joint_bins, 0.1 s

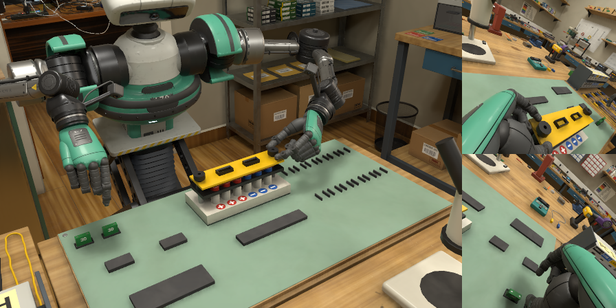R joints 128 87 -104 138 69 -72 55, 448 -256 990, 8 0 -100, 100 1 8, 19, tips 15 23 125, 15 71 125, 6 44 74, -10 40 66, -22 39 59. L joints 72 80 -69 117 140 -32 11, 474 134 983, -22 -88 -43, -97 24 0, 21, tips 15 -22 124, 15 -72 125, 7 -44 74, -10 -40 66, -22 -39 60. Torso joints 195. Base. Camera 1207 -392 1475, -76 43 -49, 50 87 -3

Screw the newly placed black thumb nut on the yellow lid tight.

128 128 128 128 128 128 128 51 128 128 128 128 128 128 128 128 128 128 128 128 128 128 128 132 135 121 141 87 146 173 56 128 128 128 128 128 128 128 128 128 128 128 128 128 128 128 128 128 128 128
